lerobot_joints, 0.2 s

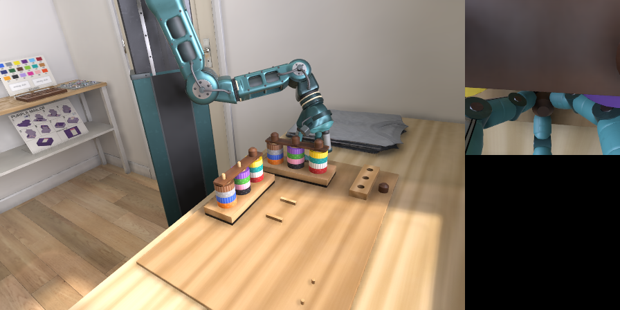R joints -76 7 91 -35 -79 -117, 232 347 26, 0 0 -100, -97 -23 0, 17, tips 0 -16 152, 15 9 152, -14 8 152. Torso joints 724. Base. Camera 893 -65 436, -87 22 -45, 29 95 -10
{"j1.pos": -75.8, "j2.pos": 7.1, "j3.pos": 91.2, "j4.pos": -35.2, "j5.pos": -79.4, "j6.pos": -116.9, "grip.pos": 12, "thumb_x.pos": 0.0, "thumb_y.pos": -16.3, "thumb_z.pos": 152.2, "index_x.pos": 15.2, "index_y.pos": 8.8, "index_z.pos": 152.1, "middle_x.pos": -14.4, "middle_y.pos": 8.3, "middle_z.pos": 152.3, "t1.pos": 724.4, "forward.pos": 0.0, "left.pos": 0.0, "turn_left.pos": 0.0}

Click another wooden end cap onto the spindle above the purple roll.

{"j1.pos": -75.8, "j2.pos": 7.1, "j3.pos": 91.2, "j4.pos": -35.2, "j5.pos": -79.4, "j6.pos": -116.9, "grip.pos": 2, "thumb_x.pos": 0.0, "thumb_y.pos": -8.2, "thumb_z.pos": 148.3, "index_x.pos": 4.9, "index_y.pos": 3.2, "index_z.pos": 147.1, "middle_x.pos": -4.3, "middle_y.pos": 1.8, "middle_z.pos": 146.5, "t1.pos": 724.4, "forward.pos": 0.0, "left.pos": 0.0, "turn_left.pos": 0.0}
